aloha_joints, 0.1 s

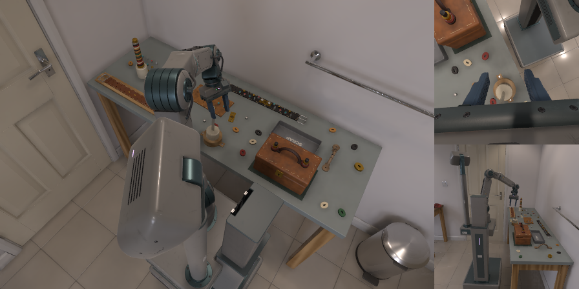R joints 14 14 -52 112 -6 75 -46, 193 -331 291, -36 12 -92, 31 95 0, 55. Torso joints 527. Base. Camera -203 275 1118, 31 -47 -82, -81 -59 3
[0.242, 0.237, -0.903, 1.959, -0.106, 1.300, -0.795, 0.50, 0.527, 0.000, 0.000, 0.000]

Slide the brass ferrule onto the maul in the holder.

[0.264, 0.246, -0.907, 1.963, -0.117, 1.287, -0.827, 0.50, 0.527, 0.000, 0.000, 0.000]
